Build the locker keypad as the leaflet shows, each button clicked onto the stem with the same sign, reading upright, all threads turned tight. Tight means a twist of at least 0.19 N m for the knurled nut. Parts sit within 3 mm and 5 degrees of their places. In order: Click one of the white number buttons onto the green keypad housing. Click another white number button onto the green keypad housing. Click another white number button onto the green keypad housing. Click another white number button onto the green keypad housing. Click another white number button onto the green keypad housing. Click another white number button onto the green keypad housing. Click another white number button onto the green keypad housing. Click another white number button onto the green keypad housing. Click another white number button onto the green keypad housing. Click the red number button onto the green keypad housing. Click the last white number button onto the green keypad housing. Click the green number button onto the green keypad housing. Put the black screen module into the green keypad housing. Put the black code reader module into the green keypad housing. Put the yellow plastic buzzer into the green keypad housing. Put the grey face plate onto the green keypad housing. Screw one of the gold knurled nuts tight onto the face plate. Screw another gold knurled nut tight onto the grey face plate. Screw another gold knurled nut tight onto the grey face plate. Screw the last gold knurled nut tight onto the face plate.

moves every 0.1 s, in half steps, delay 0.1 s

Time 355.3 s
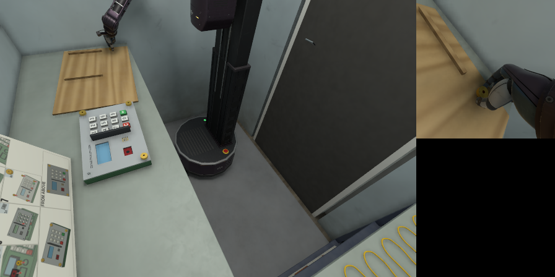C550 R360657552500600500437500577012t512522604i512558605m506536562r491533556l482533550e414573573

R501494498t501505499i501495499m500500498r500500498l501501498
R502470499m500500497r500500497e500478508
R501438496500498500500t500507499i501493498
R491404484500492500500m500500497r500500497l500500498
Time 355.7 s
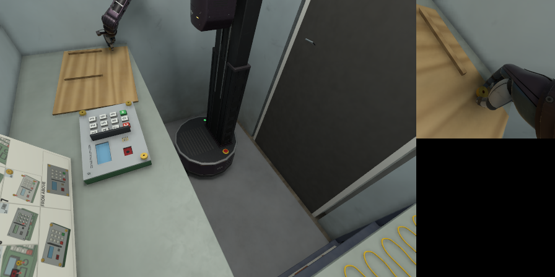C550 R360654552500600500436500577011t513523604i513556605m506536560r491534554l482533548e414570575

R478392465500480500500m500500497l500500498
R454420438500462500500t501507499r500500498
R437462416500448500500e479484456
R440492417500450500500m500501499r500501499l500501499
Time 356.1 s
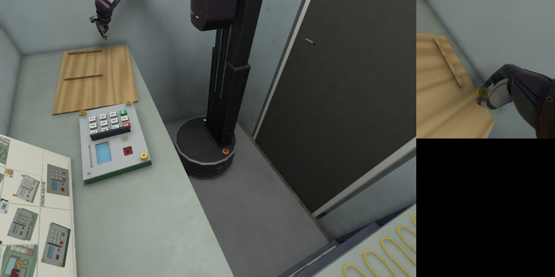C550 R354637544500600500424500565011t512523605i513556605m506536557r492533551l482533546e412564573

R456498438501462502500
R478500467501480502500
hold
Rr500501499
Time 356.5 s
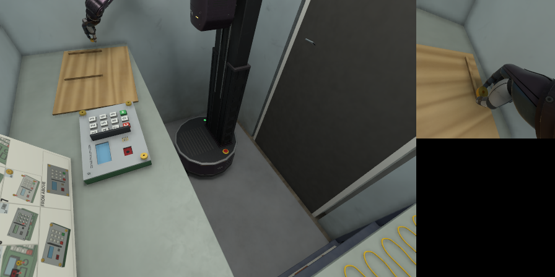C550 R345637534500600500412500547011t512523605i513556605m506537556r492534551l482534545e410564567

hold
hold
R502498499 B501501502
B503504509
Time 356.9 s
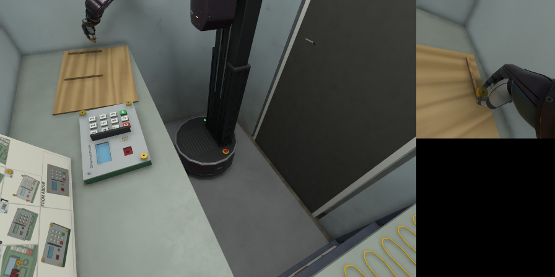C550 R345637534500600500412500547011t512523605i513556605m506537556r492535550l482534545e410564567

B506507520
B509512532
B512516542
B514520551
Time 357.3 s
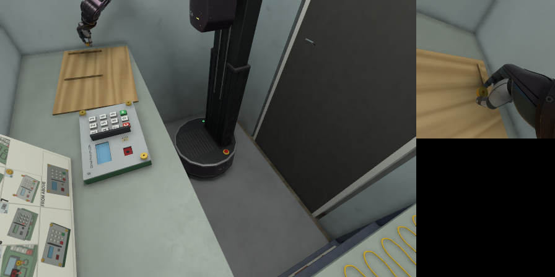C550 R343637514500600500408500539011t512523605i513556605m506537556r492535550l482534545e405564552

B517523560
B519526567
B520529573
B521531578
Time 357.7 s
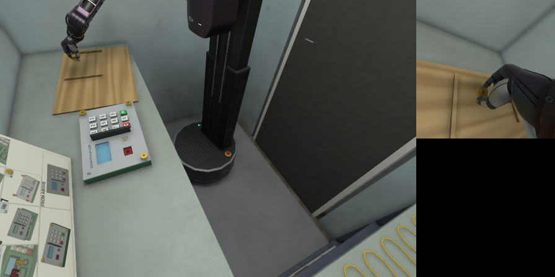C550 R344637469500600500402500522011t512523605i513556605m506537556r492535550l482534545e398564518

B522532582
B523533585
B523534585
B523534585
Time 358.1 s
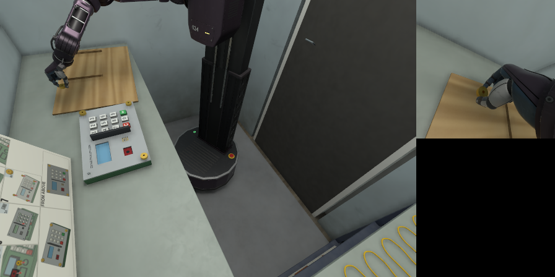C550 R358637413500600500400500498011t512523605i513556605m506537556r492535550l482534545e398564474

B522532581
B520530576
B520528572
Rt502507498i500495499 B518525565
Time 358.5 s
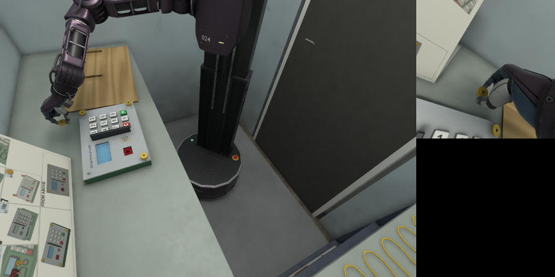C550 R383637365500600500403500476011t512523605i513556605m506537556r492535550l482534545e408564433

B516522558
B513519549
B511515539
B508511529
